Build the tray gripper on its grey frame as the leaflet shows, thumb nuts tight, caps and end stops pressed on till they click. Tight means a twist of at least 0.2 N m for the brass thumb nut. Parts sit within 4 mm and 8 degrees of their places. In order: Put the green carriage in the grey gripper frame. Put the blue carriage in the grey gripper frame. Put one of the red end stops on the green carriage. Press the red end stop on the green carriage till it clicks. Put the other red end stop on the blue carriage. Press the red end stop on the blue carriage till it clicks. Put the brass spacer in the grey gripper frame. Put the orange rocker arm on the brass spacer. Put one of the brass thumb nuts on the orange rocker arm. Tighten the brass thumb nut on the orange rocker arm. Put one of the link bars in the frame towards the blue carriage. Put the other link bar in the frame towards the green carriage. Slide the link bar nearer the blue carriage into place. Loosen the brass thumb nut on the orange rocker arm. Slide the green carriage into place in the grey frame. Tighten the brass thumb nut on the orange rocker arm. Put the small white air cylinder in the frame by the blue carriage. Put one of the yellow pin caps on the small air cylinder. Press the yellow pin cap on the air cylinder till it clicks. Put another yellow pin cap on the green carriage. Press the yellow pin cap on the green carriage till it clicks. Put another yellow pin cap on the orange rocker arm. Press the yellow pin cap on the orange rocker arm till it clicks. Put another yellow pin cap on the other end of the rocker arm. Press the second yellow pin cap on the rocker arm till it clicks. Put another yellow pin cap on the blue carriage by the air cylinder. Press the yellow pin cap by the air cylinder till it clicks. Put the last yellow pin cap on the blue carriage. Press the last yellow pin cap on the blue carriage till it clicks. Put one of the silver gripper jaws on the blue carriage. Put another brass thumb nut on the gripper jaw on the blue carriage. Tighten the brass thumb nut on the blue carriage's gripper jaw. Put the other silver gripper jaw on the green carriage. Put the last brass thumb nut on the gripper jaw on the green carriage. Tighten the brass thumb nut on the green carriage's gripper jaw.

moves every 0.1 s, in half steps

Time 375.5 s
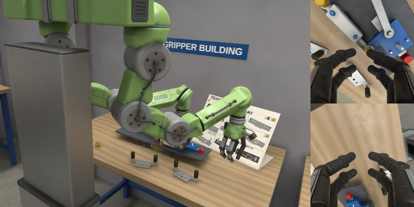C519 R584628480500600500420500439023t519481647i518519647m482519647r482481646e518585446 L536642529501600501597499523018t518515645i518481647m482481647r482519647e462582504

L500508500t500508503
L497498499t500509504
L496486500t500511504
L503484501t501510503
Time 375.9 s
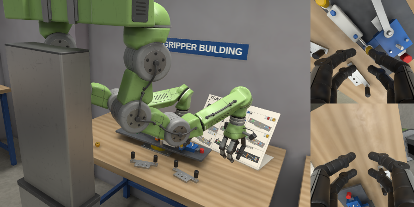C519 R584628480500600500420500439023t519481647i518519647m482519647r482481646e518585446 L536641529501600501597499523025t518521648i518481647m482481647r482519647e462582504

L510490502498500501500t500501500
L512500502t500496499
L512508502t500495498
L507516501
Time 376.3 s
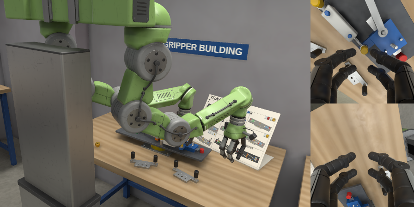C519 R584628480500600500420500439023t519481647i518519647m482519647r482481646e518585446 L539641530500600500597500523024t518521647i518481647m482481647r482519647e465580505

L500522500t500498499
L497518499
hold
hold
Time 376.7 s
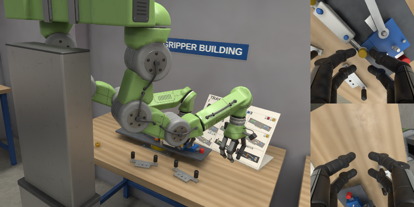C519 R584628480500600500420500439023t519481647i518519647m482519647r482481646e518585446 L539644530500600500597500523022t519519646i518481647m482481647r482519647e466580505

hold
Lt500495500i500505500m500506500r500495500
hold
Lt500495500i500505500m500506500r500495500
Lt500495500i500505500m500506500r500494500
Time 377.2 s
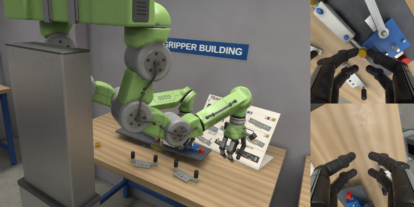C519 R584628480500600500420500439023t519481647i518519647m482519647r482481646e518585446 L539644530500600500597500523014t519515647i518485647m482486647r482515647e466580505

Lt500501500i500506500m500506500r500494500
Lt500501500i500501500m500506500r500494500
Lm500506499r500494499
Li500500499r500494500
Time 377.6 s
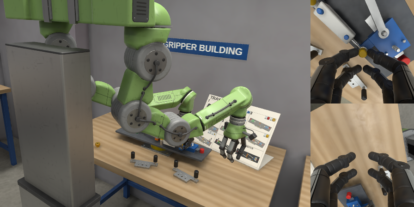C519 R584628480500600500420500439023t519481647i518519647m482519647r482481646e518585446 L539644530500600500597500523014t519516647i518486648m482493647r482508647e466581505

Lt500495498i500509497m500506497r500495497
Lt500490496i500516494m500512494r500489494
Lt500486494i500522490m500518490r500483490
Li500520491r500484492
L497496499
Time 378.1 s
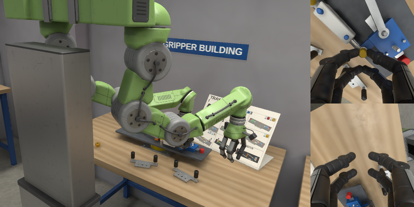C519 R584628480500600500420500439023t519481647i518519647m482519647r482481646e518585446 L539644530500600500597500523010t519514646i518488647m482495646r482506645e466581505

L497490499m500516492
L497488499
hold
hold
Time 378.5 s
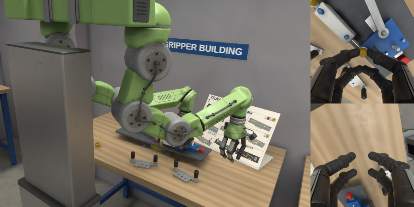C519 R585628480500600500420500439023t519481647i518519647m482519647r482481646e518585446 L539644530500600500597500523010t519514646i518488647m482495646r482506645e466580505

hold
Lt500493497i500511496m500509496r500491496
Lt500499500i500501500m500501500r500499500
Lt500501500i500499500m500499500r500501500
Lt500501500i500499500m500499500r500501500
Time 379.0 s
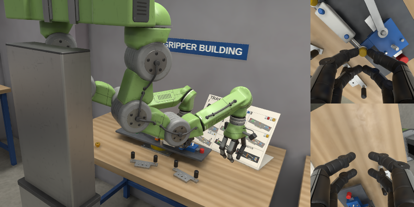C519 R584628480500600500420500439023t519481647i518519647m482519647r482481646e518585446 L539643530500600500597500523013t519516647i518486647m482493646r482508646e466580505

Lt500502499i500499499m500498499r500502499
Lt500503499i500498499m500498499r500502499
Lt500505500i500495499m500490500r500509500
Lt500503500i500495500m500489501r500510501
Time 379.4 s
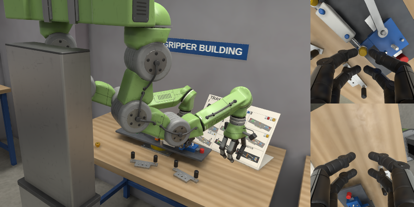C519 R584628480500600500420500439023t519481647i518519647m482519647r482481646e518585446 L539643530500600500597500523020t519520646i518483646m482488646r482512645e466580505

Lt500500501
Lt500499500
Lm500498500
hold
Lr500501500
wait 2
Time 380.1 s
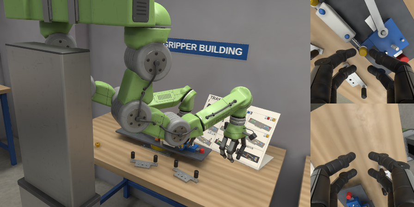C519 R584628480500600500420500439023t519481647i518519647m482519647r482481646e518585446 L539643530500600500597500523022t519519646i518481647m482481646r482519646e466580505

L497480499t500503500i500497500m500496500r500503500
L497462499
L497458499i500497500m500497500
L496468500
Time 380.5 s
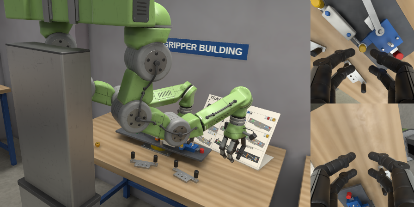C519 R584628480500600500420500439023t519481647i518519647m482519647r482481646e518585446 L539637530501600500597499523027t519522646i518479647m482478646r482521646e466579505

L496482500
hold
hold
L497498499
hold
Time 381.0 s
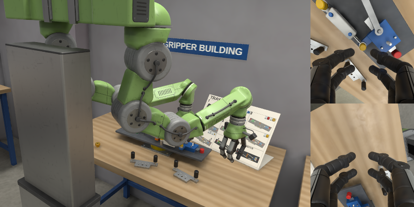C519 R584628480500600500420500439023t519481647i518519647m482519647r482481646e518585446 L539635530500600500597500523028t519522646i518478647m482478646r482522646e466578505

B508500500
B519500500
B528501500
B529501500
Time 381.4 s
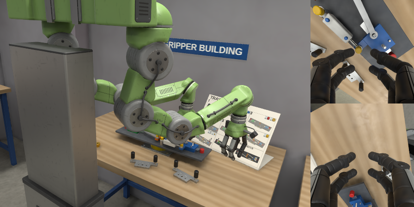C519 R587628484500600501420500439023t519481647i518519647m482519647r482481646e522585451 L542634535500600500597499523028t519522646i518478647m482478646r482522646e470578511

B522501500
hold
hold
hold
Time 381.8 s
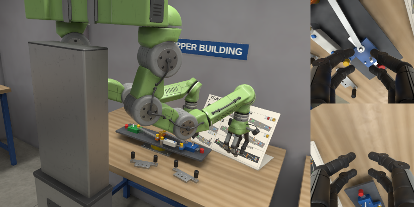C519 R592629492499600499421499439023t519481647i518519647m482519647r482481646e524585456 L547636542500600499597501523028t519522646i518478647m482478646r482522646e472578516

hold
hold
hold
hold
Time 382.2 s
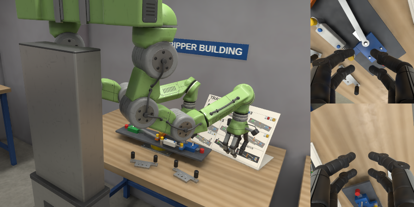C519 R590628490500600500420500439023t519481647i518519647m482519647r482481646e524585456 L545634540500600500597500523028t519522646i518478647m482478646r482522646e472578516

hold
hold
hold
R493496494 L471496508500496500500
